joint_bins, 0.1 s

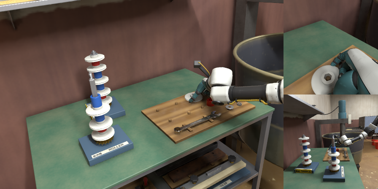R joints 13 26 58 -21 -39 118, 508 -564 26, 61 -1 -79, -1 -100 0, 50, tips 16 1 125, 15 89 126, 7 44 64, -10 41 57, -22 42 52. Torso joints 412. Base. Camera 244 372 544, 44 -77 -46, -89 -45 -10

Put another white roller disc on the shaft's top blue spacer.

125 130 140 135 119 121 93 128 128 128 128 127 128 128 129 128 127 129 128 128 128 128 128 128 128 128
